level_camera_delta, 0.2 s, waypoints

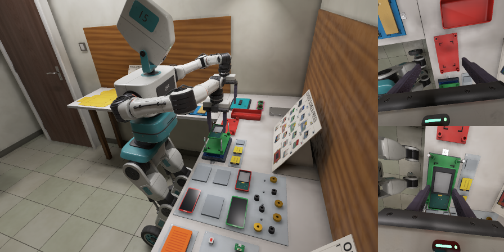R 98 583 946, 0 100 -1, 94 0 -35, 65. L 173 538 1208, -1 100 -2, 94 0 -35, 122. Base. Camera 1516, -5 50 86, 100 9 0

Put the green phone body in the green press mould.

R500541501501500499486 L504498512502500499500 B500500500
